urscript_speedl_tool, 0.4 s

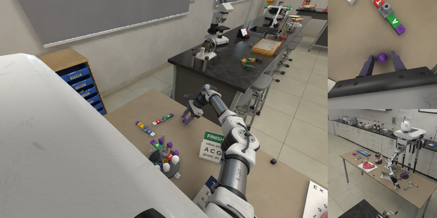R 128 641 596, -50 86 -10, -19 1 98, 47. Base. Head 44 43. Camera 661, 0 68 73, 100 0 0

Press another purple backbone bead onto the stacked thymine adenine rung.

speedl(in_tool([0.000, 0.000, 0.000, 0.00, 0.00, 0.00]), a=5)
rq_move(231)
set_base([0.000, 0.000, 0.000])
set_head([0.00, 0.00])
